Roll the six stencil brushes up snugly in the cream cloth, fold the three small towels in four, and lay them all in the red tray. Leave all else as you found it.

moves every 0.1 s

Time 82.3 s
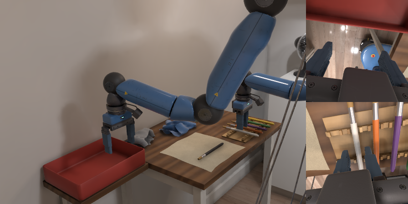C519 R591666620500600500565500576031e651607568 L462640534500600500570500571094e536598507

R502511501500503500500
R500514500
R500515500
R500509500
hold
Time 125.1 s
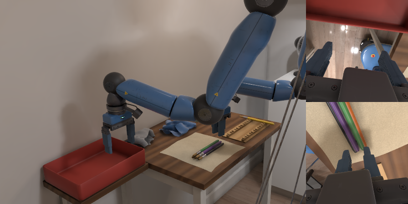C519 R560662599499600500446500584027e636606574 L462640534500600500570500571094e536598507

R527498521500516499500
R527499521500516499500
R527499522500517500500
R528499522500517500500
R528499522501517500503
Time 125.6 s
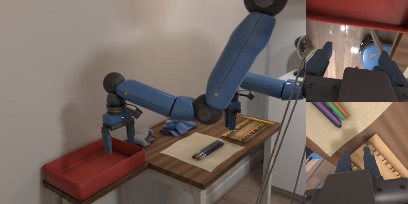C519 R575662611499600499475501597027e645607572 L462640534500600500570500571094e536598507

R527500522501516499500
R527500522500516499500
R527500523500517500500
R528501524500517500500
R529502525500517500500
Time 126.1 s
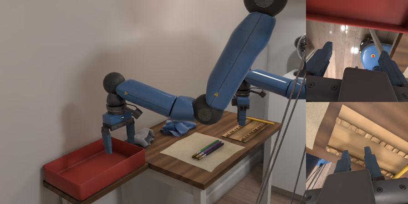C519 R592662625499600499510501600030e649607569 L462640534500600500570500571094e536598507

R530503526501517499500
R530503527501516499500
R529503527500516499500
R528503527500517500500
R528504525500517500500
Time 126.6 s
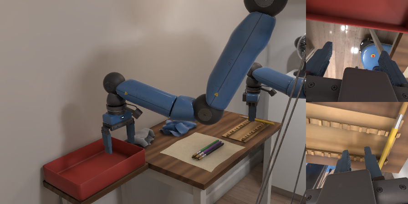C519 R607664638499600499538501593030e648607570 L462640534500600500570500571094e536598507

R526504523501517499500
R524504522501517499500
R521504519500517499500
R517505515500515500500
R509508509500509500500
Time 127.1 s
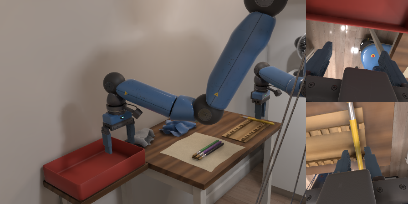C519 R619667649499600499566501575030e646607574 L462640534500600500570500571094e536598507

R503512502
R500514500
R500514499
R500509500
hold
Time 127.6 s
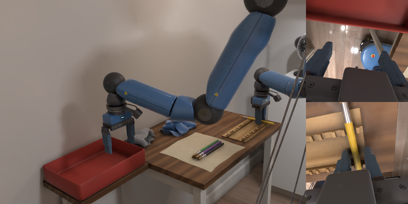C519 R620673650499600499567501574030e646607575 L462640534500600500570500571094e536598507

hold
hold
R500499500500500500496
hold
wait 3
R500500500500500500496
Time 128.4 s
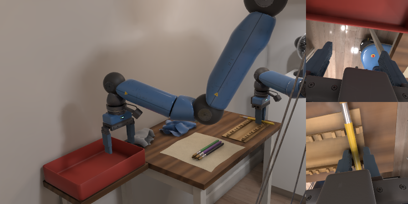C519 R620673650499600499567501574026e646607575 L462640534500600500570500571094e536598507

hold
R500500500501500500496
hold
R500500499500500500496
hold
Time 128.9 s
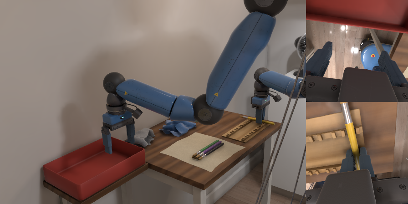C519 R620673650499600500567500574014e646607574 L462640534500600500570500571094e536598507

R500500499500500500496
hold
R500500500500500500497
hold
hold
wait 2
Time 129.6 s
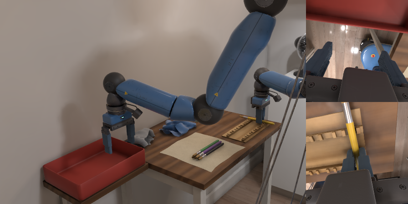C519 R620673650499600500567500574011e646607574 L462640534500600500570500571094e536598507

R501491500
R501482500
R500480500
R499483499500499500500
R492488494500493500500
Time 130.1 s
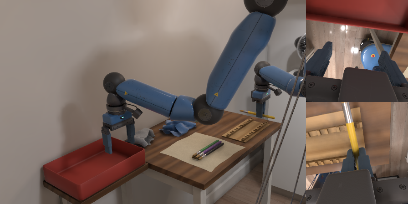C519 R619665649499600500565500576011e646607574 L462640534500600500570500571094e536598507

R485493487499487500500
R480495483500484500500
R477495481500483500500
R474495478500483500500
R472496476500483500500
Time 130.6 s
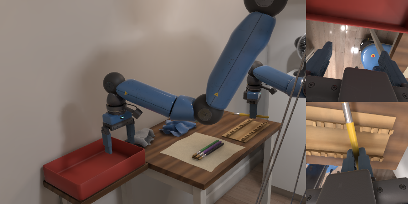C519 R608662640500600500542500591011e647607570 L462640534500600500570500571094e536598507

R470497475500483500500
R469497475499483500500
R469497474499483500500
R469497474500483501500
R470497475500484501500
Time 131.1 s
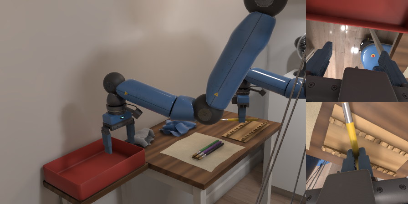C519 R590660625500600500508500600011e648607570 L462640534500600500570500571094e536598507

R471498476500484501500
R472500477499483500500
R473502477499483500500
R474503477500484501500
R474503477500484501500
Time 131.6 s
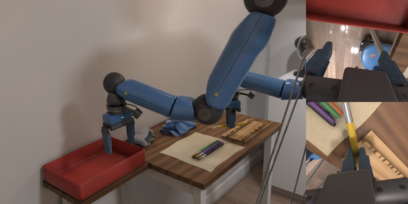C519 R575661612500600500476500597011e645607572 L462640534500600500570500571094e536598507

R475504476499483500500
R474504476499483500500
R474504477500483501500
R474505477500484501500
R474506477499484500500
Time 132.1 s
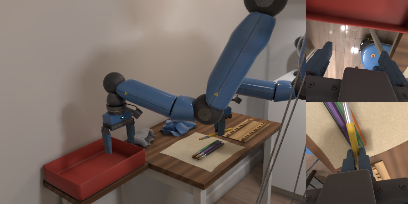C519 R562664600500600500449500586011e637606574 L462640534500600500570500571094e536598507

R474506477499483500500
R474506477500483501500
R476505478500485501500
R486503486500491500500
R496501495
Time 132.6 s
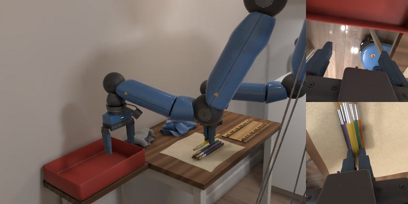C519 R549667589501600500428500569011e628605574 L462640533500600500570500571094e536598507

hold
hold
hold
hold
R500502500
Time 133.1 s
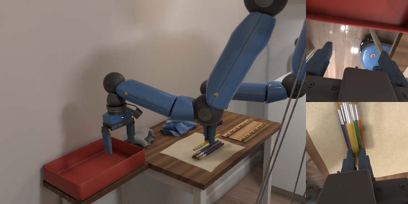C519 R549667589500600500428500569011e628605574 L462640534500600500570500571094e536598507

R500505500
R500506500
R501505499
R501504499499499501500
R501503499
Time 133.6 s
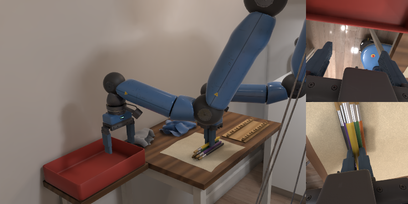C519 R550670589500600499427500569011e628605574 L462640534500600500570500571094e536598507

R500502500500500500500
hold
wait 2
R500499500500500500508
hold
hold
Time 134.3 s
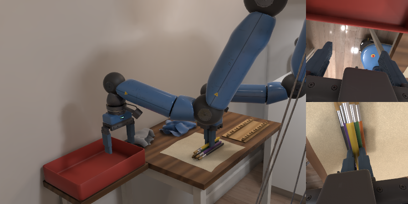C519 R549670589500600499428500569011e628605574 L462640534500600500570500571094e536598507

hold
hold
hold
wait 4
R501497500500500500503
R501492500
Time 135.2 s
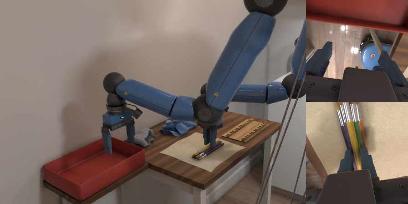C519 R549669589500600499428500569019e628605574 L462640534500600500570500571094e536598507

R501486501501500500505
R501483501
R501486501
hold
R500498500
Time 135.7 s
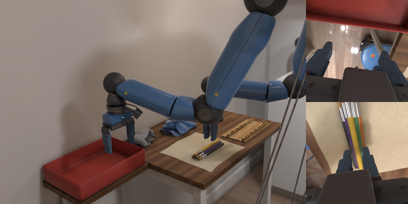C519 R550663589500600500428500569024e629605574 L462640534500600500570500571094e536598507

hold
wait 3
R504500499 L513502505500507500494
R508499498 L525504509500515500487
R510499498 L531506511500517500500
R510499498 L531506511500517500481
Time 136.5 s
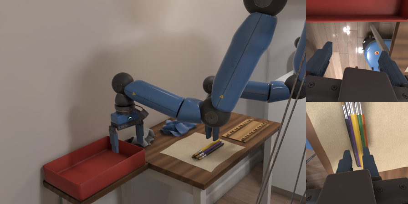C519 R552663589500600500428500569024e631605574 L469642536500600500580500561094e542601506

R509499498 L531506511500517500500
R509499498 L530507511500517500491
R509500498 L530508511500517500500
R508499498 L530507511500517500493
R509499498 L531507511500517499500
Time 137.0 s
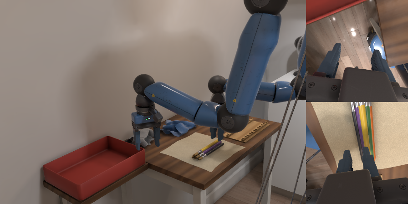C519 R557662587500600500428500569024e636606573 L488646543499600500596501529061e555605504

R510500498 L531508511500517499494
R509500499 L532509511501517500500
R508500499 L532509511501517500494
R508501498 L533510511500517500500
R508503498 L534512511500516500495
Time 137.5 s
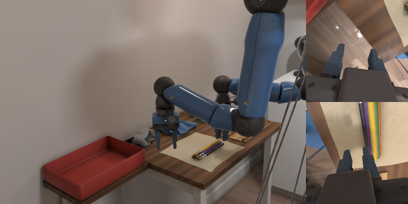C519 R562663587500600500428500569024e641607572 L505651549499600500600501496049e566607499

R509504499 L535514511500516499500
R509505499 L535514511500517499495
R508506499 L536514510500517500500
R508506499 L536515511501516500495
R508506499 L536516511501516499500
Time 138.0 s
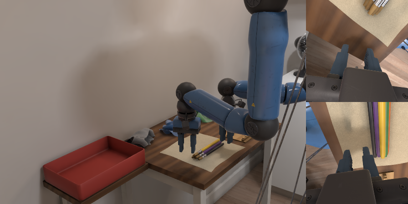C519 R566665586500600500428500569024e645607571 L523658554499600499595500468034e573607492

R508506500 L536516510500517499495
R508507500 L537516510500517500500
R508508499 L537517511500517500494
R508508499 L537517511500516499500
R508507499 L535515510501515499500
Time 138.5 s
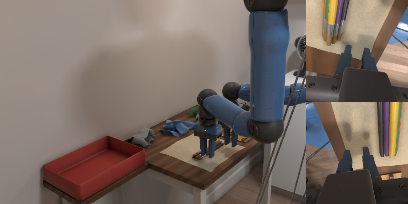C519 R571670586500600500428500569024e649607570 L545668561500600499578500437023e574607487

R505504500 L521509506501509500500
L507503502500503500500
hold
hold
hold
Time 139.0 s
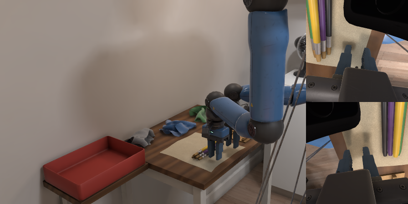C519 R572671586500600500428500569024e651607570 L551671562500600500572500431023e574607486

hold
R500503499 L500503500
R500506499 L501506500
R500507499 L501507500501500499500
R500507499 L501507501
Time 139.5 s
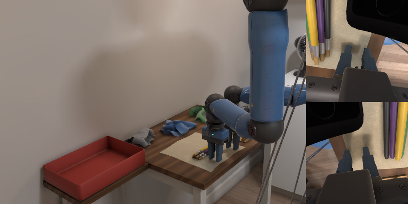C519 R572673585500600500428500569024e650607570 L551673562500600500573500431023e574607486

R500507499 L501507500
R500506499 L501506501
R500504499
hold
hold
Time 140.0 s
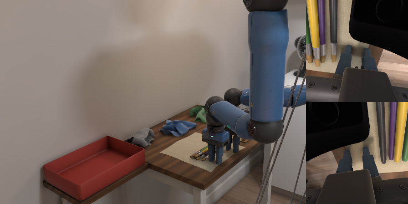C519 R572676585500600500428500569024e650607570 L551675563501600500572500431023e574607487

hold
hold
R501501500 L500501500
R501502500
R500502500 L500501500
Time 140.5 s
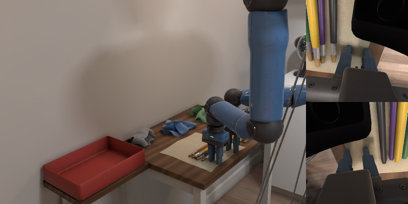C519 R572676585500600500428500569024e650607570 L551676563501600500572500431023e574607487

hold
R500502500 L500501500
L500501500
hold
L500502500
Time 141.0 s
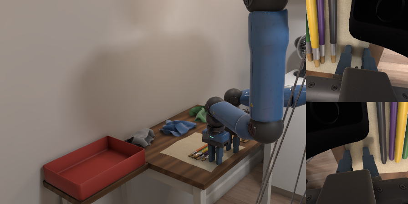C519 R572676585500600500428500569024e650607570 L551676563500600500572500431023e574607487

R500503500
R500503500500500500497 L500502500500500500497
R500502501
R499502501500500500504 L499501501500500500494
hold
R499503502500500500505 L498502501500500500496
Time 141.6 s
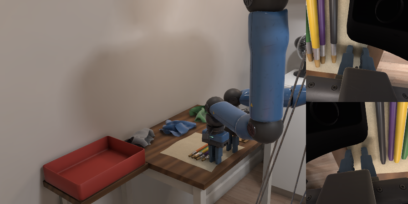C519 R572676585500600500427500569018e650607570 L551676563500600500572500431018e574607487

R499502502 L498502502
R499502502500500500506 L498502502500500500497
R498502502
R498502502500500500506 L498502501500500500497
R499502502 L498502502
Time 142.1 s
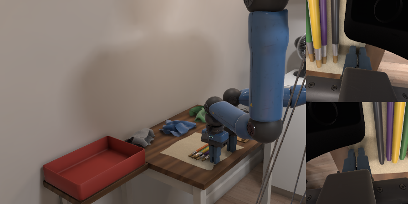C519 R571676586500600500427500569007e649607570 L551676563500600500572500431007e574607488

R499502502500500500506 L498502502500500500497
R499502502
R499502502500501500504 L498502501
R498502502 L498503502
R499502502500500500490
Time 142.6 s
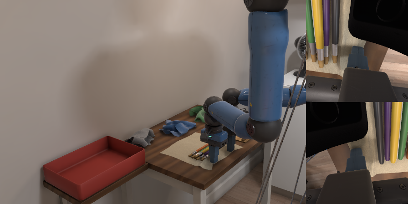C519 R571676586500600500428500569000e648607570 L550676564500600500572500431000e573607489

R499502501
L499502500
hold
L499503500
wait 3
R500502500 L500503499
R502502499 L502503498
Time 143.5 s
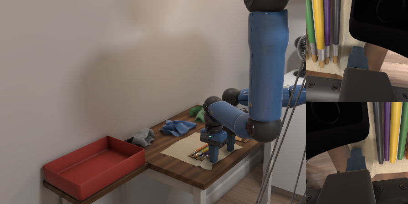C519 R571676586500600500427500569000e648607570 L550676564500600500572500431000e573607489

R503502497 L504503496
R504502496 L505503494
R505502496 L505503494
R506502495 L505503494
R506502495 L505502494
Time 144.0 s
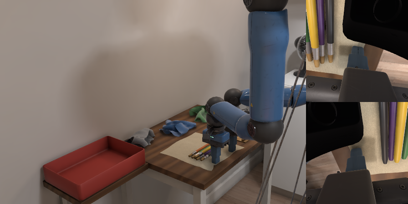C519 R572676585499600500428500569000e651607570 L552676562500600500572500431000e574607486

R505502496 L505502494
R504502496 L505502495
R505502496 L505502495
R505502496 L505502495
R505502495 L505502494
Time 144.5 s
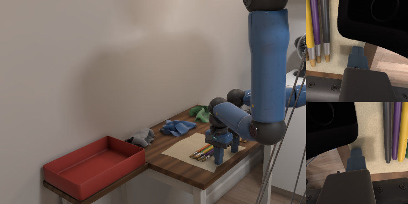C519 R574676583499600500427500569000e653607570 L554676560500600500572500431000e574606483

R505502495 L505502494
R505502496 L505502495
R505502497 L504502496
R503502498
hold
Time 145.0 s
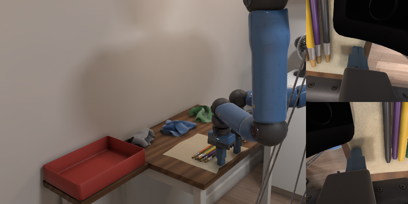C519 R576676581499600500428500569000e655607569 L556676558500600500572500431000e575606481

hold
R501499500 L500499499
R500496500 L500497500
R496496503 L496496504
R493498507 L493498507
R492500509 L491500508
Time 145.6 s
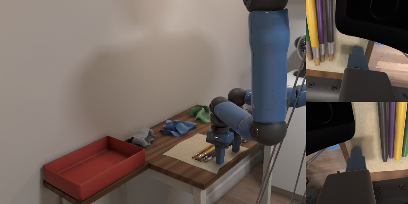C519 R575675582500600500428500569000e653607570 L555675559500600500572500431000e575606483

R492500508 L492500508
R494501505 L495501505
R497502502 L498502503
R499503501 L499503501
R500503501 L500503500
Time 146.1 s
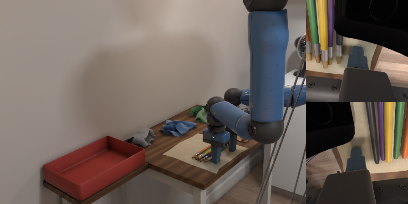C519 R572676585500600500428500569000e650607570 L552676562500600500572500431000e574607486

R500502500 L500502500
hold
hold
hold
R502501498 L502501498
R504502496 L504501496
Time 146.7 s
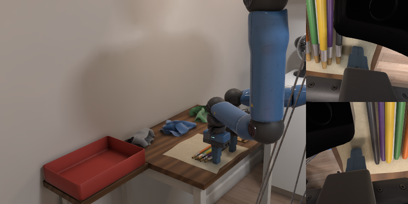C519 R573676584500600500428500569000e651607570 L552676562500600500572500431000e574607486

R505502495 L505502495
R506502495 L505502495
R506501495 L505502495
R506502495 L505502494
R505502495500500499500 L506502494
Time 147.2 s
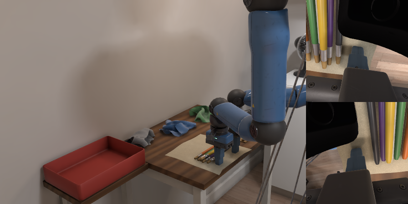C519 R575676582500600500428500569000e653607570 L554676559500600500573500431000e575606483

R506502495 L506502494
R506502495 L505502495
R506502495 L505502495
R506502495 L506503494
R505502496 L505503494
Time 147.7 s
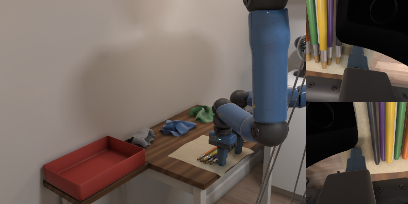C519 R578676580500600500428500569000e656607569 L557676557500600500573500431000e575606480

R504502497 L503503496
L502503498499500500500
hold
L501503499500500500500
hold
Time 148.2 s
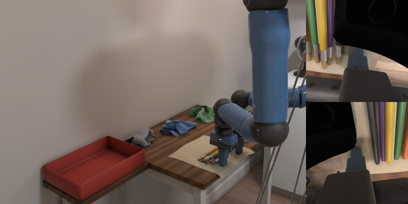C519 R578676579500600500428500569000e657606569 L558676557500600500572500431000e575606479

hold
R501497499500500500510 L501498498499500500510
R501493499500500500522 L501494498499500499522
R501492499 L501492499
R502493498500500500533 L502493498500500500531
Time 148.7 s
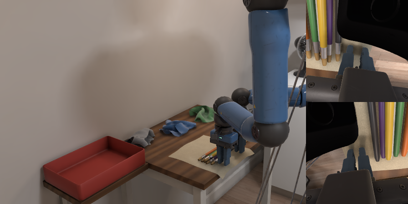C519 R579673579500600500428500569017e657606569 L558674556500600499572499431024e575606479

R503493497 L503494497
R503494497500500500520 L503494496500500500514
R503495497 L503494497
R503495497 L503495497
hold
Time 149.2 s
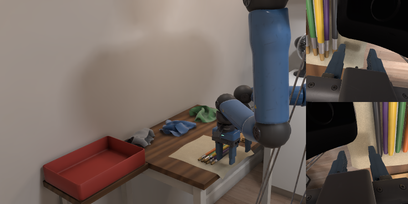C519 R580670577500600500428500569044e660606569 L560671554500600500572500431045e575605477

hold
R500500500 L501500500
hold
L500500500 B499500500
B490500500
B477500500
B466500500
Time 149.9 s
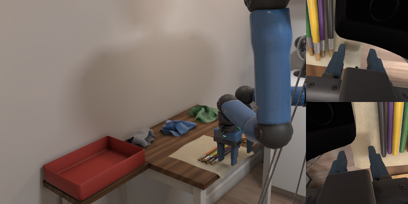C519 R583671575500600500428501569044e663606566 L562671552501600499572499431045e578605473

B466500500
B476500500
hold
hold
hold
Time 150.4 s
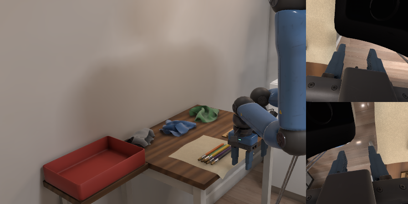C519 R592670566499600501428499569044e671606559 L571670543500600500572500431045e586605466

hold
hold
hold
hold
hold
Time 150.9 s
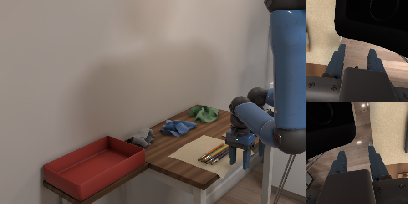C519 R591670567500600500428499569044e670606559 L570670544500600500572500431045e585605466

hold
hold
R497502503505500505500 L497502503505500505500
R495503505510500510503 L495503505510500511503
R495503505512500512500 L495503505512500513500
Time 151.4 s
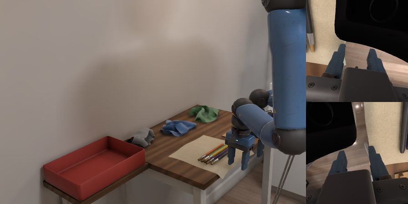C519 R589671568495600505428493569044e673606560 L569671545495600504572507431045e585604463

R494503506512500513504 L494502506513500512500
R494503507512500513500 L492503506512500512500
R493503507512500512500 L492503507512500512500
R493503507512500512500 L493503507512500512500
R494502507512500512500 L494502506512500512500
